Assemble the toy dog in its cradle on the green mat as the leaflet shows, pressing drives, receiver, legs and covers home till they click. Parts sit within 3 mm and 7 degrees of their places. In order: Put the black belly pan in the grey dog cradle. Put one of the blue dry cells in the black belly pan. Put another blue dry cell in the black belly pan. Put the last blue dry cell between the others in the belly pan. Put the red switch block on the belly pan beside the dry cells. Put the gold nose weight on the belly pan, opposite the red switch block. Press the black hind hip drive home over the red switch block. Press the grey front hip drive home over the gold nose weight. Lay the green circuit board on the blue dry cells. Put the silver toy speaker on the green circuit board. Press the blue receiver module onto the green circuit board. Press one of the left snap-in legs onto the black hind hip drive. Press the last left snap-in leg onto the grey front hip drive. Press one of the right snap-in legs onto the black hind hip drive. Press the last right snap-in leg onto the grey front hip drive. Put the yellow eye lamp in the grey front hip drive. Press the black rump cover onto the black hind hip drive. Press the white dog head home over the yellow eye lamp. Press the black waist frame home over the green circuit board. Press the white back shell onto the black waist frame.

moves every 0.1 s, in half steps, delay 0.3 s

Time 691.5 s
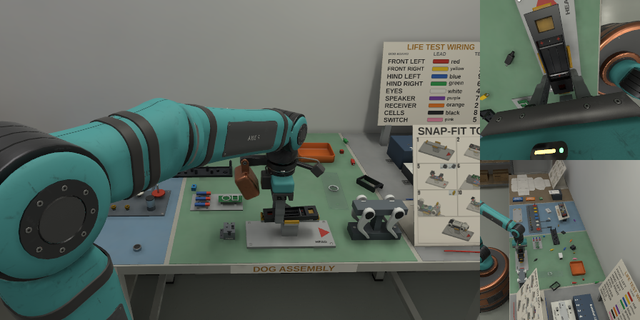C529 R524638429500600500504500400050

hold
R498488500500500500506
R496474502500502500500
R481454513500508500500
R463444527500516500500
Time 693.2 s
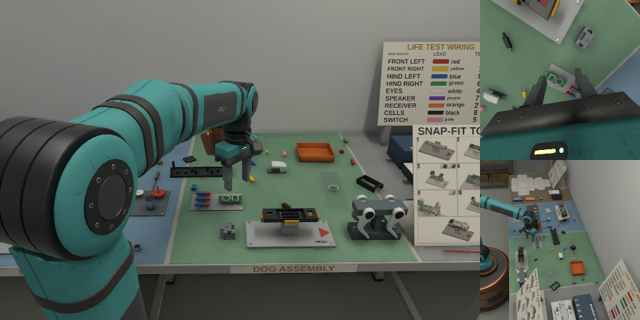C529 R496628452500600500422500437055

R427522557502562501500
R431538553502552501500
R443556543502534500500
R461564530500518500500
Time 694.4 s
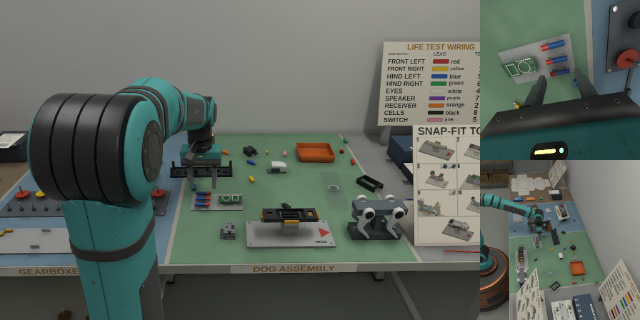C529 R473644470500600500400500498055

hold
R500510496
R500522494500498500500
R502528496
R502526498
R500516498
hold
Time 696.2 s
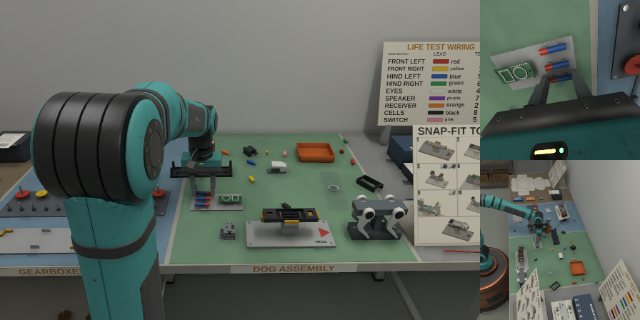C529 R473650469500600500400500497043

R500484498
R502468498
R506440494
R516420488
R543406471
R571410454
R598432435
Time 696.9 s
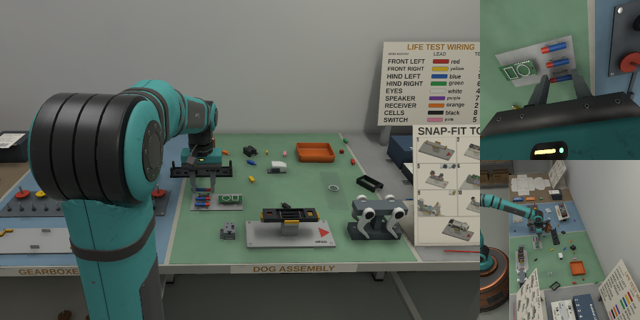C529 R474643469500600500400500497043

R612456425
R620480420
R624492418
R625498416
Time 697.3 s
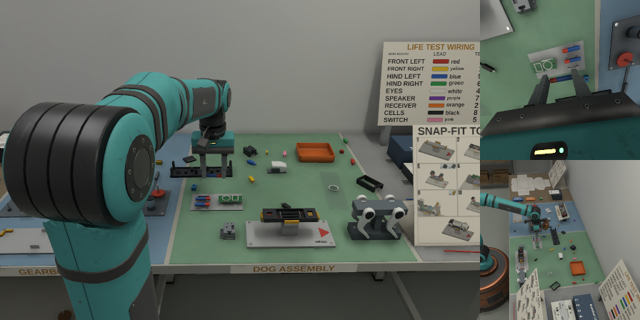C529 R487629461499600500400499497043

R625498416
R618500419
R610502425
R592508439
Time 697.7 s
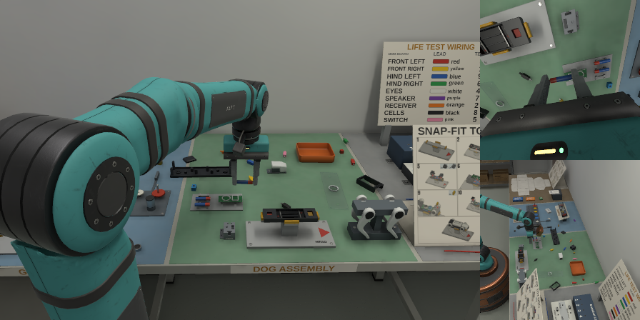C529 R509627446499600501400499497043

R571514452
R545522469
R523524483
R508518492
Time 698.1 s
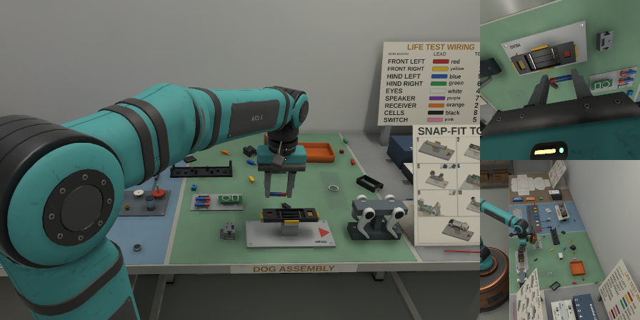C529 R528628434499600501400499497043

hold
hold
hold
hold
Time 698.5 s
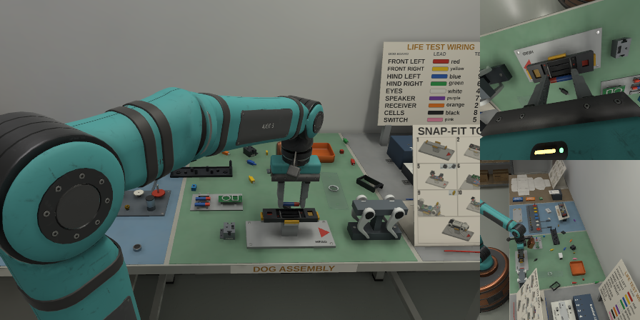C529 R533632431500600500400500497043

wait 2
R498504500500500496500
R496508500500500494500
R496512498
R498512498
R500510498
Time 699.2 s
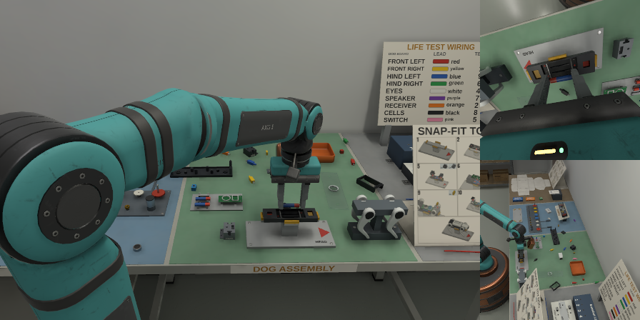C529 R532633431501600500400501497043

R500508498
R498508498
R498508498
R498508498
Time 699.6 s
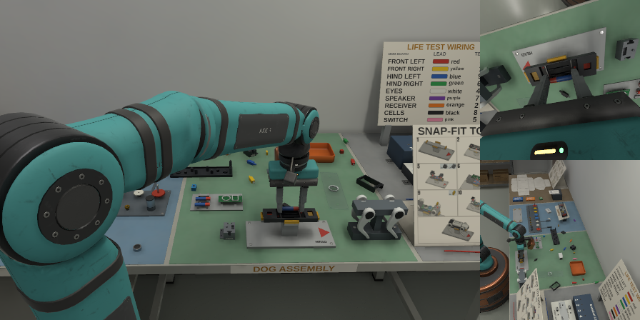C529 R532635431502600500400502497043

R500506498
hold
hold
hold
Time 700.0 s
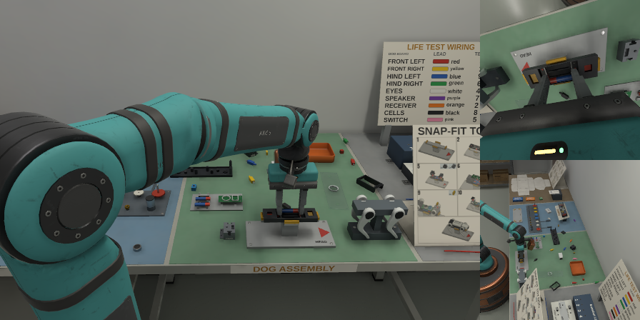C529 R532637431502600500400502497043

hold
hold
R500498498500500500500
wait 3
R498498498500500500510
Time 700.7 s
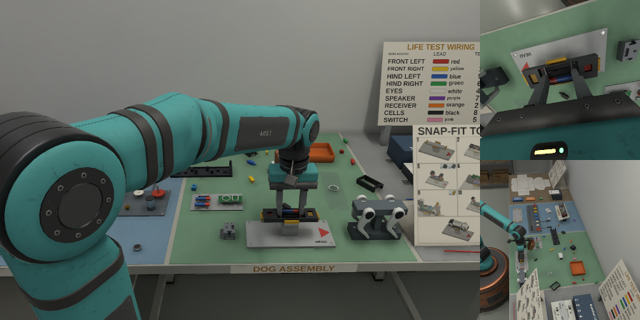C529 R532637431502600500400502497043

R498498498500500500504
hold
R498498500500500498497
hold
hold
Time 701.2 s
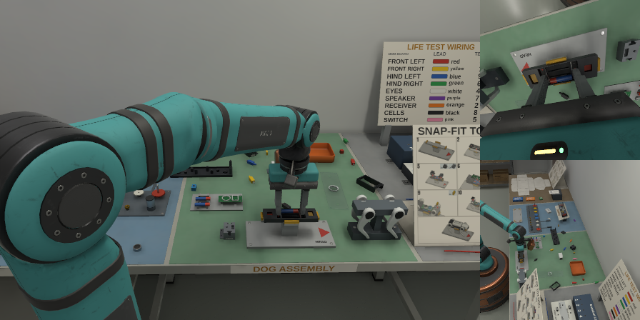C529 R532637431501600500400501497047

R500498498
hold
hold
hold
R498486498
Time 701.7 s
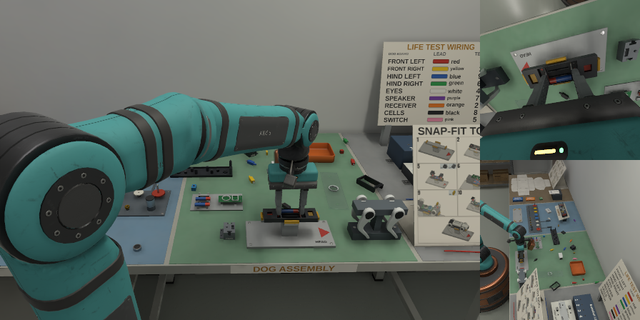C529 R532637431502600500400502497046

R494470502
R469456517
R439452534
R404464555
R378480568
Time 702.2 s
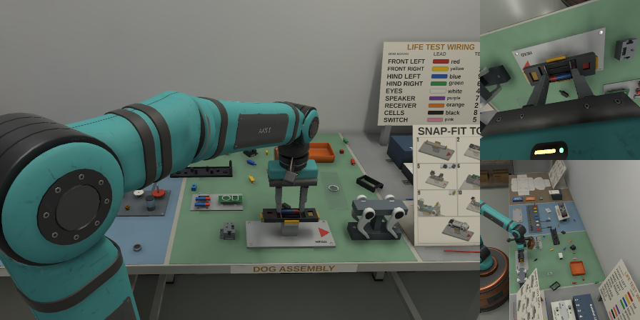C529 R531632432502600500400502497046

R364494578502500502500
R358498580502500504500
R358498580
R360502580500502504500
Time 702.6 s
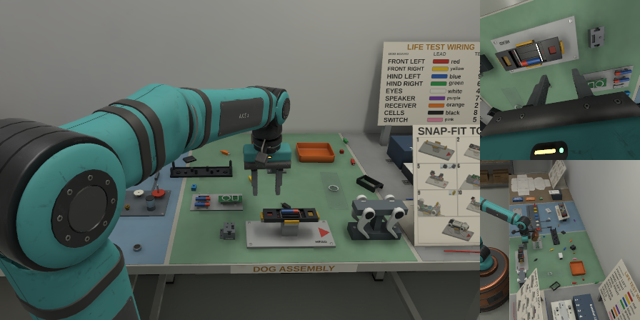C529 R511628443503600500400503497046

R368520576500502504500
R380542567
R411562550502500504500
R441572531
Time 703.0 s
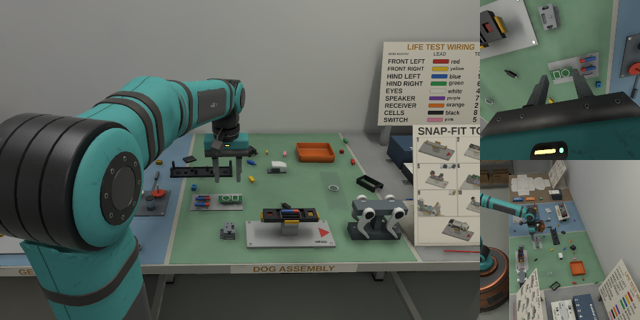C529 R487629458502600499400502498046

R470562515
R488546506
R496524500
hold
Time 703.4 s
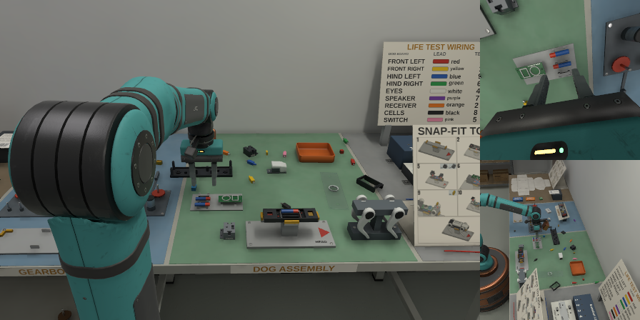C529 R474641465501600500400501498046

hold
hold
hold
hold
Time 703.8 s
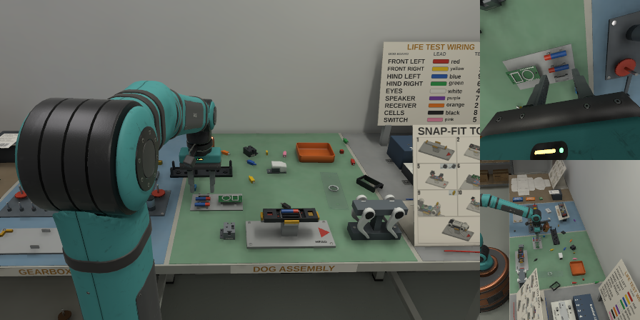C529 R473644465500600500400500498046

hold
R502510498500500500508
R502520496
R502528496
R500526498
R500516498
hold
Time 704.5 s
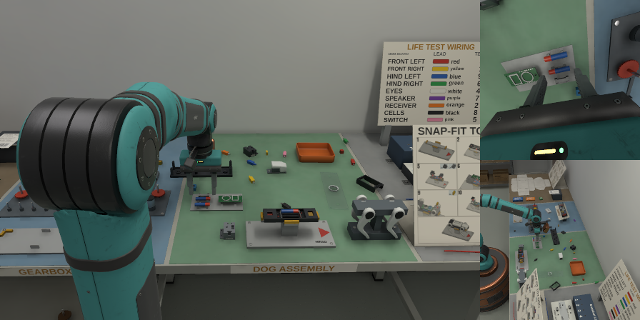C529 R474647465500600500400500498054

hold
hold
hold
hold
hold
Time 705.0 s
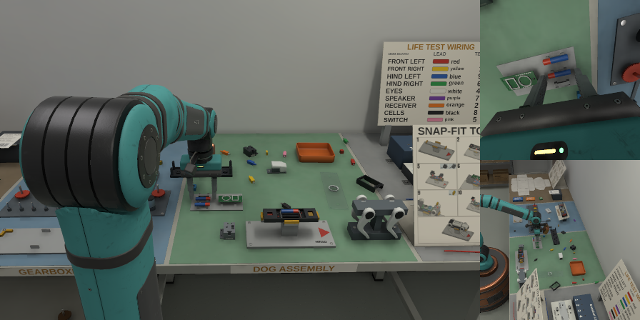C529 R474650465500600500400500498054

R500498500500498500485
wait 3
R500498498500500500494
hold
hold
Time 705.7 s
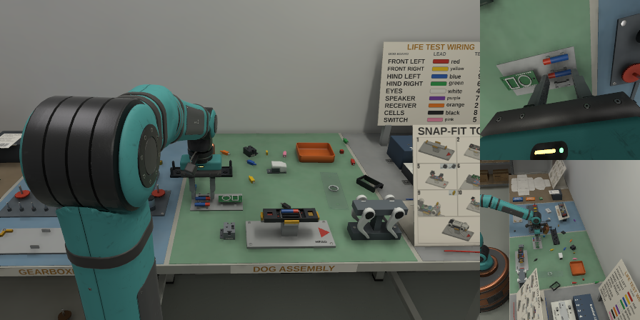C529 R474650465500600500400500497044

R500486498
R502470498
R506442494
R514420488
R541406473
R569408454
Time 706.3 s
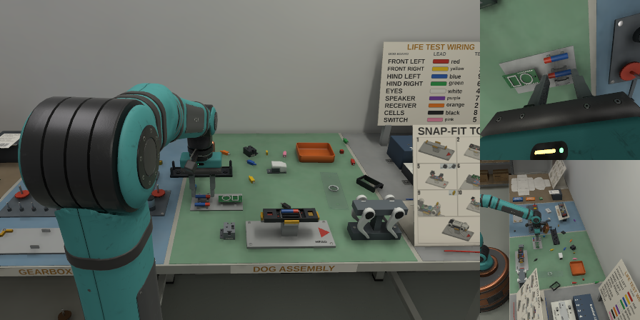C529 R474645465500600500400500497044

R596428437
R612454425
R620478422
R625492418
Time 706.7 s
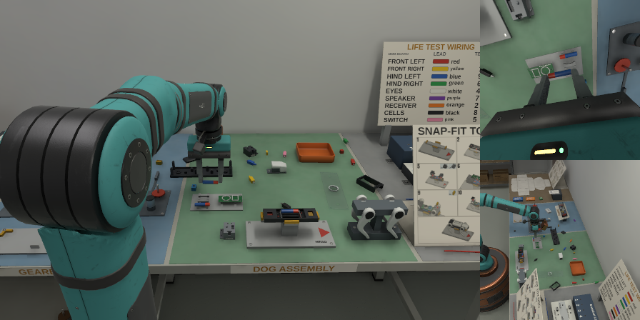C529 R485630458499600500400499497044

R625498418
R624500418
R618500421
R610500427
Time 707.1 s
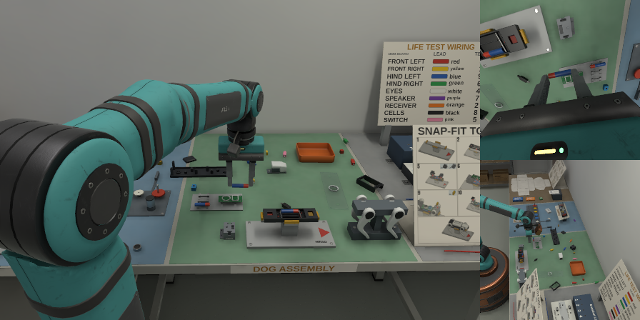C529 R506627444499600500400499497044

R592506439
R571514452
R545522469
R523524483
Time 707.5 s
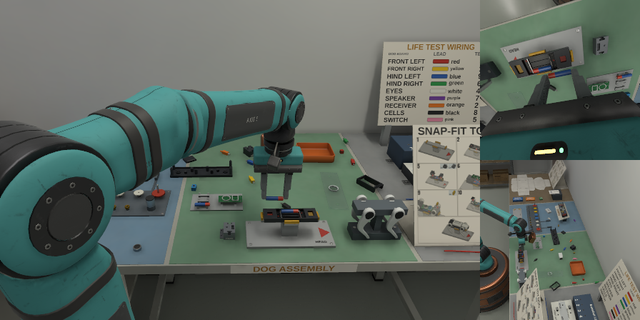C529 R526627431499600500400499497044

R506516494
hold
R500500498
hold
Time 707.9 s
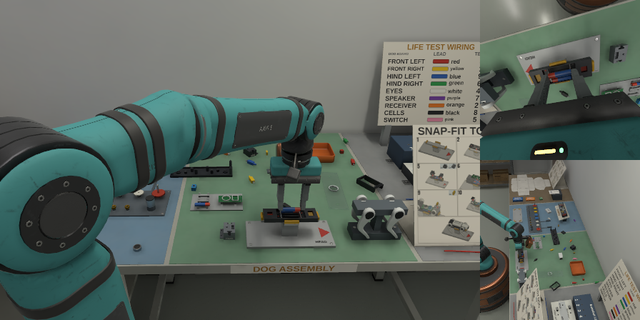C529 R532631427500600500400500497044

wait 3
R500504498500500496500
R500510498500500494500
R500514498
R500514498
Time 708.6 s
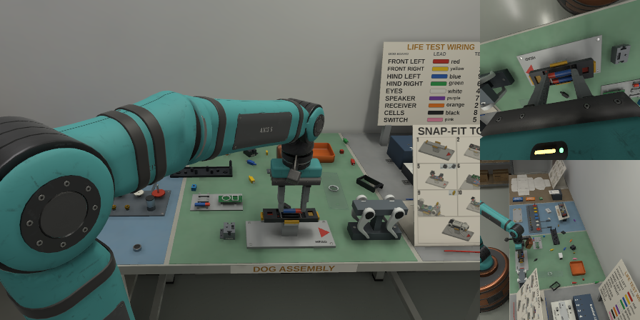C529 R532632427500600500400500497044

R500512498
R498510498
R498508498
R498506498
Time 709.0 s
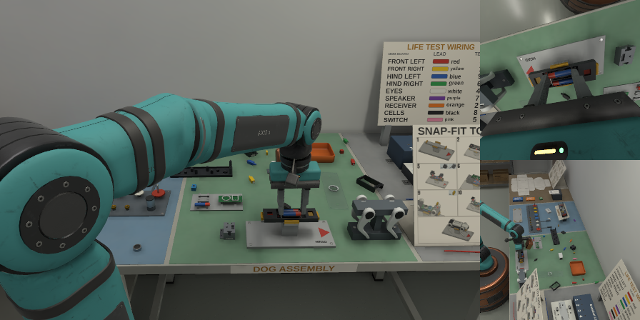C529 R533634427502600500400502497044

R500506498
R500506498
hold
hold
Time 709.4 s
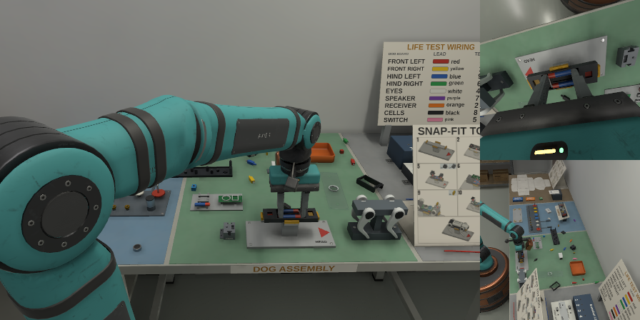C529 R533636427502600500400502497044

hold
hold
hold
R500498498500500500500
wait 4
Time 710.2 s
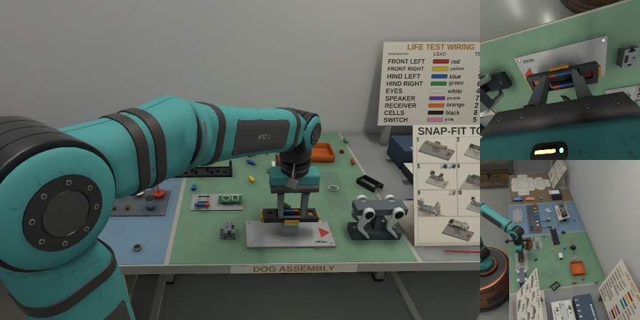C529 R533637427502600500400502497044

hold
hold
hold
R500498498500500500510
R500498498500500500504
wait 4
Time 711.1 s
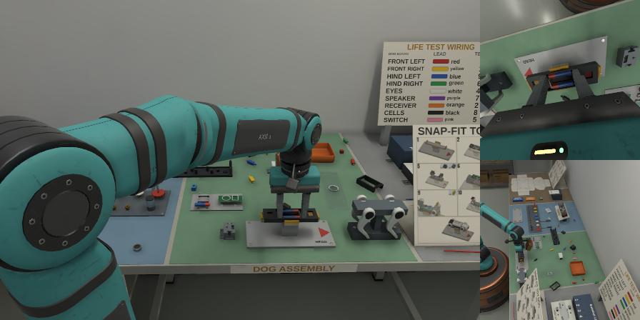C529 R533637427502600500400502497047

R498486500500500498500
R494472502
R470456513
R439450528
R403462547
R378480561500500502500
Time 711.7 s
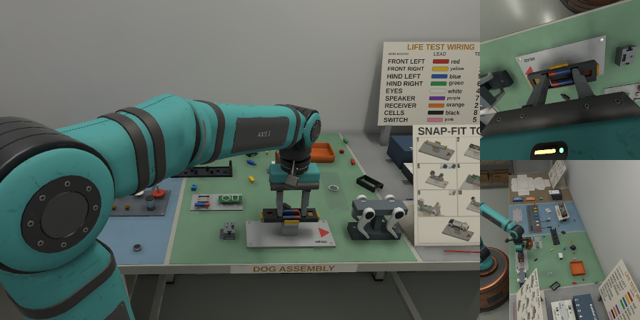C529 R531633428502600500400502497048

R362494568
R356498570502502504500
R354500570
R356504570502500504500
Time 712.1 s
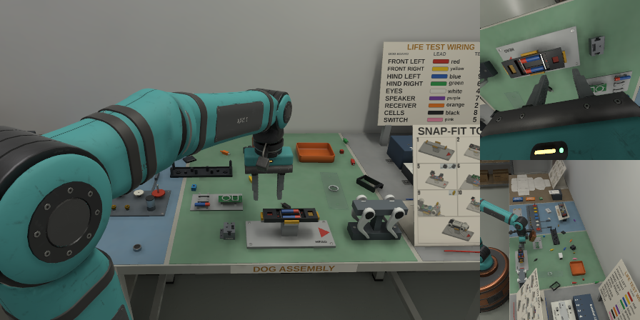C529 R512628438503600499400503497048

R367524565500500504500
R383544557
R413564542
R441570527502500504500
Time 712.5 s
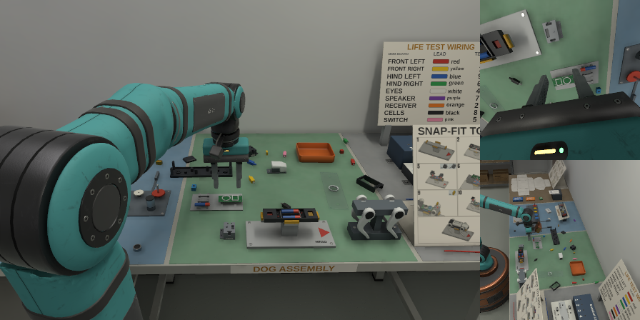C529 R486629451502600500400502498048

R470560513
R488544504
R498524500
hold
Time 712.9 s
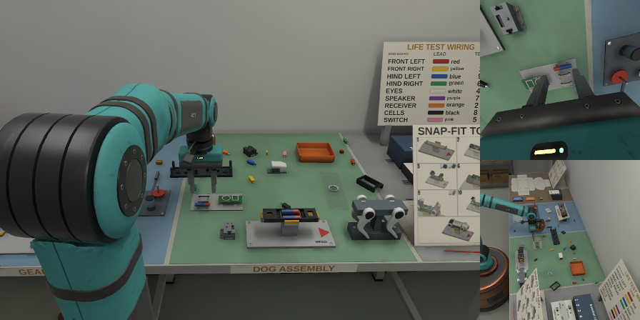C529 R474641457501600500400501498048

hold
hold
hold
hold
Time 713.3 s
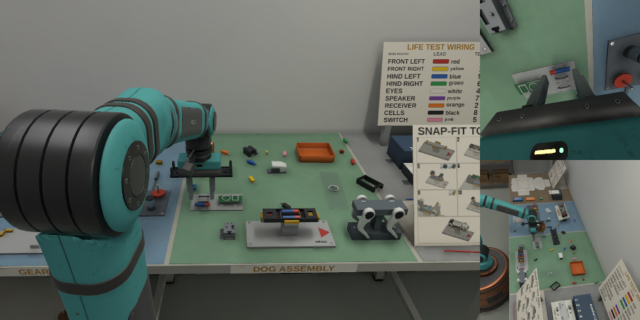C529 R474644457500600500400500498048

hold
R500510496500500500507
R500522496
R502528496
R502526498
R500516498
hold
